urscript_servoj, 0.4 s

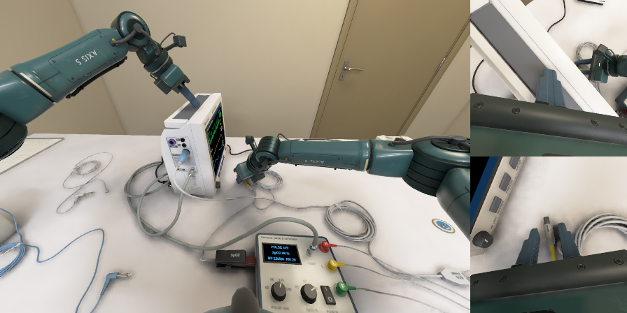R joints 92 22 -103 89 -108 52 41, 567 -5 18, 43 30 -85, 57 -82 0, 30. L joints 105 34 -78 67 -76 78 -19, 620 153 278, 37 -46 -81, -80 -59 -3, 0. Torso joints 226. Base. Camera 116 4 422, 82 4 -56, 5 -100 0
servoj([1.6090, 0.3866, -1.8018, 1.5580, -1.8861, 0.9090, 0.7166]) # right
rq_move(184) # right
servoj([1.8338, 0.5997, -1.3695, 1.1635, -1.3260, 1.3686, -0.3237]) # left
rq_move(255) # left
set_torso([0.226])
set_base([0.000, 0.000, 0.0000])

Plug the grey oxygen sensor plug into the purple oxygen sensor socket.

servoj([1.6039, 0.3843, -1.8012, 1.5516, -1.8860, 0.9081, 0.7129]) # right
servoj([1.8317, 0.5967, -1.3689, 1.1577, -1.3284, 1.3672, -0.3276]) # left
set_torso([0.225])
set_base([0.000, 0.000, 0.0001])
